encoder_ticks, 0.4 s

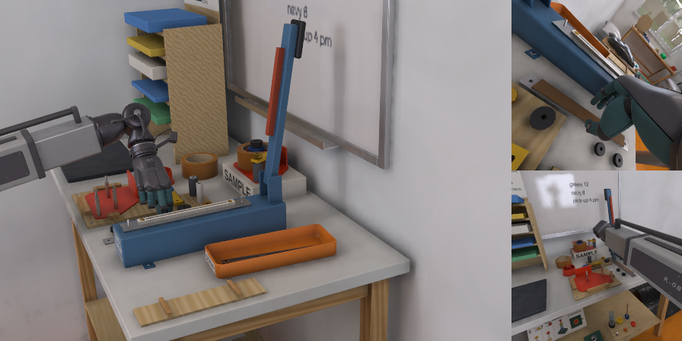R joints 21 99 119 -37 -99 87, 570 -321 825, 0 0 -100, -40 -91 0, 30, tips 15 25 122, 24 70 123, 7 70 123, -8 31 78, -18 32 70. Torso joints 434. Base. Camera -313 -1432 1444, 69 63 -35, 66 -75 -4
2288,3172,119,1623,925,3035,30,15,25,122,24,70,123,7,70,123,-8,31,78,-18,32,70,434,0,0,2048

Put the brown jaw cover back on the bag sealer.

2288,3154,116,1625,942,3042,38,15,20,122,24,75,123,7,75,123,-8,31,77,-18,32,70,434,0,0,2048
